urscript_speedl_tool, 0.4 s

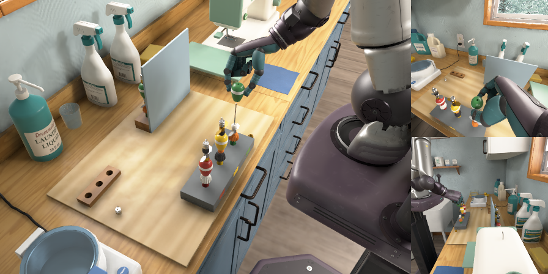R 80 510 689, -24 83 -50, -92 -3 39, 16, tips 15 25 124, 15 67 126, 6 45 66, -10 41 59, -22 41 53. Base. Camera 1608, 0 70 72, 100 0 0

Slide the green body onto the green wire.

speedl(in_tool([-0.017, 0.000, 0.025, 0.00, 0.00, 0.00]), a=5)
rq_move(254)
set_thumb([0.000, 0.000, 0.000])
set_index([0.000, 0.000, 0.000])
set_middle([0.000, 0.000, 0.000])
set_ring([0.000, 0.000, 0.000])
set_little([0.000, 0.000, 0.000])
set_base([0.000, 0.000, 0.000])
